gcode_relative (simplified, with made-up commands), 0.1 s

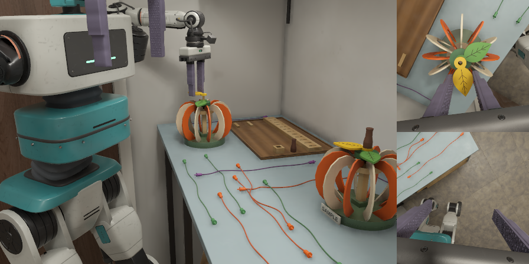R 397 -191 404, 0 0 -100, 0 -100 0, 128. L 122 512 190, 0 0 -100, -17 -99 0, 40. Base. Camera 770 -661 459, -46 84 -30, 88 47 -2

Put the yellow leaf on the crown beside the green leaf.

T2 G91 G1 X-0.1 Y0.0 Z-2.1 A0.0 B0.0 C0.0 S30.5
